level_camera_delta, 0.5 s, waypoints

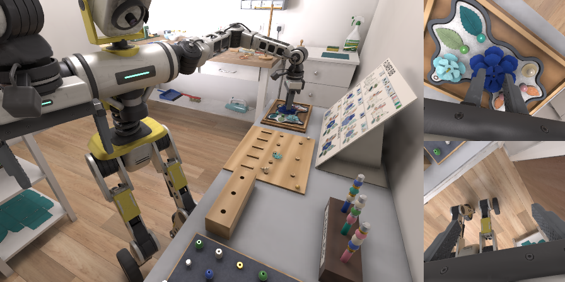R -227 220 272, 0 100 0, -73 0 -68, 110. L 339 409 899, 0 100 0, 12 0 99, 27. Base. Camera 457, 0 56 83, 100 0 0

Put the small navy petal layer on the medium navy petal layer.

R500500500 L500507500499500500504
